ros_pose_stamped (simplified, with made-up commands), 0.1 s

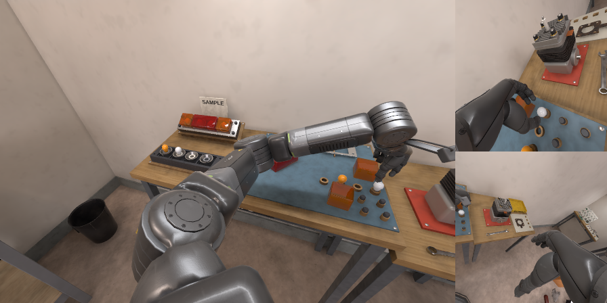R 434 -58 336, 0 0 -100, 100 0 0, 96, tips 15 -12 123, 21 106 124, 4 106 125, -13 107 122, -28 104 102. L 598 287 76, 0 0 -100, -99 -15 0, 34, tips 15 -22 125, 24 -71 125, 6 -71 125, -10 -40 66, -22 -39 60. Base. Head 69 36. Camera 66 82 486, 25 76 -60, 93 -36 -8
right_pose: {position: {x: 0.4338, y: -0.0581, z: 0.3364}, orientation: {x: -0.708, y: -0.707, z: 0.002, w: 0.000}}
right_gripper: {position: 0.0960}
right_thumb: {thumb_x: 0.0149, thumb_y: -0.0120, thumb_z: 0.1231}
right_index: {index_x: 0.0211, index_y: 0.1056, index_z: 0.1242}
right_middle: {middle_x: 0.0040, middle_y: 0.1063, middle_z: 0.1253}
right_ring: {ring_x: -0.0125, ring_y: 0.1067, ring_z: 0.1216}
right_little: {little_x: -0.0281, little_y: 0.1043, little_z: 0.1022}
left_pose: {position: {x: 0.5984, y: 0.2874, z: 0.0759}, orientation: {x: 0.759, y: -0.651, z: -0.001, w: 0.001}}
left_gripper: {position: 0.0341}
left_thumb: {thumb_x: 0.0146, thumb_y: -0.0222, thumb_z: 0.1245}
left_index: {index_x: 0.0240, index_y: -0.0714, index_z: 0.1252}
left_middle: {middle_x: 0.0060, middle_y: -0.0710, middle_z: 0.1254}
left_ring: {ring_x: -0.0099, ring_y: -0.0402, ring_z: 0.0661}
left_little: {little_x: -0.0215, little_y: -0.0387, little_z: 0.0596}
base: {forward: 0.0000, left: 0.0000, turn_left: 0.000}
head: {pan: 1.201, tilt: 0.621}

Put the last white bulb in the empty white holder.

right_pose: {position: {x: 0.4334, y: -0.0579, z: 0.3366}, orientation: {x: -0.707, y: -0.707, z: 0.001, w: -0.001}}
left_pose: {position: {x: 0.6006, y: 0.2856, z: 0.0657}, orientation: {x: 0.759, y: -0.651, z: 0.002, w: -0.001}}
left_gripper: {position: 0.0338}
left_thumb: {thumb_x: 0.0147, thumb_y: -0.0219, thumb_z: 0.1245}
left_middle: {middle_x: 0.0060, middle_y: -0.0711, middle_z: 0.1254}
left_ring: {ring_x: -0.0099, ring_y: -0.0402, ring_z: 0.0659}
left_little: {little_x: -0.0211, little_y: -0.0393, little_z: 0.0592}
base: {forward: 0.0000, left: 0.0001, turn_left: 0.000}
